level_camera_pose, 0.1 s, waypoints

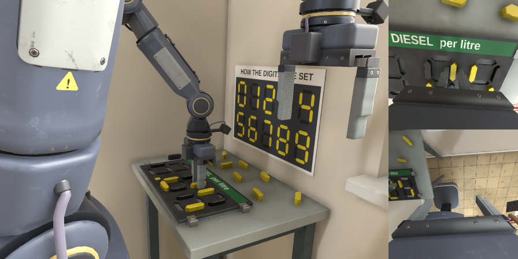R 170 82 382, 0 100 0, 44 0 -90, 110. L 14 340 726, 0 100 0, 42 0 -91, 22. Base. Camera 360, 0 25 97, 100 0 0
R543521346500600500544500410110 L503585432500600500542500409022 B500500500

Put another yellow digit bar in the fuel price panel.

L504581432500600500542500409022
